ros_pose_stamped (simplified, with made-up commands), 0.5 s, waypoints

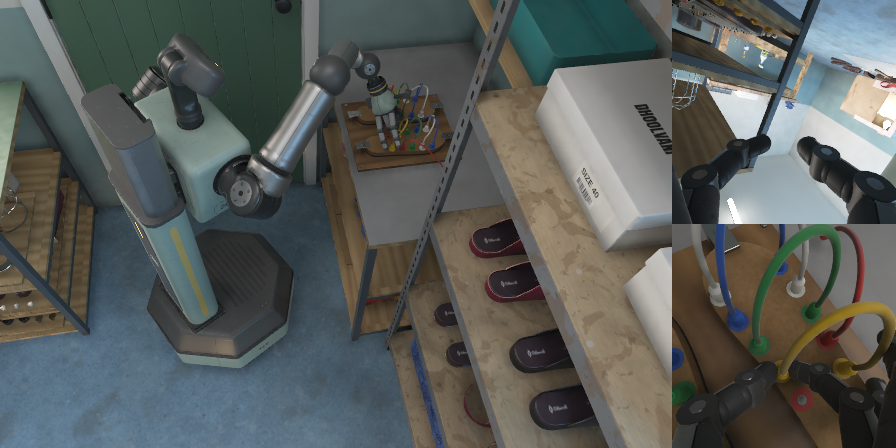R 634 -205 837, 17 -55 -82, -86 -49 15, 5, tips 0 -14 143, 23 82 143, 0 9 145, -23 79 145. L -82 306 407, -99 -9 -7, 11 -95 -30, 21, tips 0 20 145, 23 -101 130, 0 -19 147, -23 -102 129. Base. Camera -307 -932 2089, 37 39 -84, 76 -64 4
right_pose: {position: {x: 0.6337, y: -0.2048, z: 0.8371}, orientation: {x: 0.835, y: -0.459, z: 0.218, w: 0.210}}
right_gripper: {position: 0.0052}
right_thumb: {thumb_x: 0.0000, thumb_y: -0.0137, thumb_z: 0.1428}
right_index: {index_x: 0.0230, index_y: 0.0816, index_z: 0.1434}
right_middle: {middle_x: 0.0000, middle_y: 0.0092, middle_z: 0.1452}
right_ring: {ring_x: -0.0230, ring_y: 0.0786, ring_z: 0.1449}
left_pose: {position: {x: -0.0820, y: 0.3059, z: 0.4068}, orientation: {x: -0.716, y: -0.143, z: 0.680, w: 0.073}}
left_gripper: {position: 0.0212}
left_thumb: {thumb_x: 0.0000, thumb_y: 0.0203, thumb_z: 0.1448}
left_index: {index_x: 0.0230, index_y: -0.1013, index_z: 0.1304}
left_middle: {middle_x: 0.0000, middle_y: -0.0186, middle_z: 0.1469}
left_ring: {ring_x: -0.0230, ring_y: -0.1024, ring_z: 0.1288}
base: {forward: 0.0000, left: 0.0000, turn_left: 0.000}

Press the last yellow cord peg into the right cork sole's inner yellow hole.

right_pose: {position: {x: 0.6339, y: -0.2047, z: 0.8224}, orientation: {x: 0.835, y: -0.459, z: 0.219, w: 0.210}}
right_gripper: {position: 0.0000}
right_thumb: {thumb_x: 0.0000, thumb_y: 0.0223, thumb_z: 0.1178}
right_index: {index_x: 0.0230, index_y: 0.0776, index_z: 0.1454}
right_middle: {middle_x: 0.0000, middle_y: -0.0404, middle_z: 0.0970}
right_ring: {ring_x: -0.0230, ring_y: 0.0780, ring_z: 0.1454}
left_pose: {position: {x: -0.0819, y: 0.3052, z: 0.4072}, orientation: {x: -0.716, y: -0.143, z: 0.680, w: 0.073}}
left_gripper: {position: 0.0201}
left_thumb: {thumb_x: 0.0000, thumb_y: 0.0198, thumb_z: 0.1448}
left_index: {index_x: 0.0230, index_y: -0.1031, index_z: 0.1293}
left_middle: {middle_x: 0.0000, middle_y: -0.0181, middle_z: 0.1469}
left_ring: {ring_x: -0.0230, ring_y: -0.1020, ring_z: 0.1290}
